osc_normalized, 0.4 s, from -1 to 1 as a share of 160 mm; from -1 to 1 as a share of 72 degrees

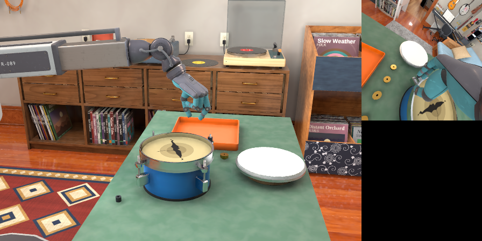R 783 -247 183, -1 2 -100, 79 -62 -2, 26, tips 15 27 121, 23 68 123, 7 68 122, -9 31 78, -19 32 70. Base. Camera 443 -1351 592, 24 91 -35, 97 -25 0

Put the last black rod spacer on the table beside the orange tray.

[0.181, -0.271, -0.129, -0.002, 0.002, -0.159, 0.44, 0.000, 0.000, 0.000, 0.000, 0.000, 0.000, 0.000, 0.000, 0.000, 0.000, 0.000, 0.000, 0.000, 0.000, 0.000, 0.000, 0.000, 0.000]
